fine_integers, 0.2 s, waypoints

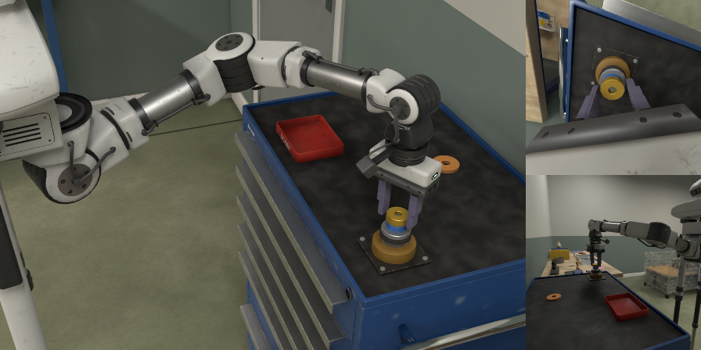R 741 -287 87, 1 0 -100, -38 92 0, 46. Base. Camera 136 -1027 831, 35 74 -58, 90 -43 0
74079,-28670,8732,-6104,30717,26,4631,0,0,0

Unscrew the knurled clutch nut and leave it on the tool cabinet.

74086,-28671,8732,1649,31343,68,4630,-2,-2,-1
